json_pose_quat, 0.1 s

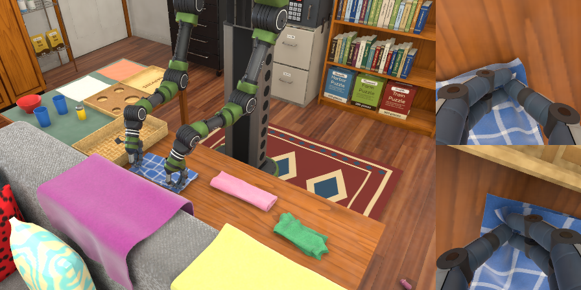R 667 -95 27, 0 0 -100, -92 -40 0, 0, tips 0 -5 146, 12 7 147, -12 6 147. L 666 147 27, 0 0 -100, 94 -35 0, 0, tips 0 5 146, 12 -5 147, -12 -6 147. Base. Camera 1440 944 1065, -64 -48 -61, -59 81 -2
{"right": {"position": [0.667, -0.095, 0.027], "rotation": [0.002, -0.835, 0.550, -0.001], "gripper": 0.000, "thumb": [0.000, -0.005, 0.146], "index": [0.012, 0.007, 0.147], "middle": [-0.012, 0.006, 0.147]}, "left": {"position": [0.666, 0.147, 0.027], "rotation": [0.002, 0.821, 0.571, -0.002], "gripper": 0.000, "thumb": [0.000, 0.005, 0.146], "index": [0.012, -0.005, 0.147], "middle": [-0.012, -0.006, 0.147]}, "base": [0.000, 0.000, 0.000]}

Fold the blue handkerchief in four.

{"right": {"gripper": 0.001, "thumb": [0.000, -0.013, 0.145], "index": [0.012, 0.013, 0.146], "middle": [-0.012, 0.013, 0.146]}, "left": {"thumb": [0.000, 0.012, 0.145], "index": [0.012, -0.012, 0.146], "middle": [-0.012, -0.013, 0.146]}}
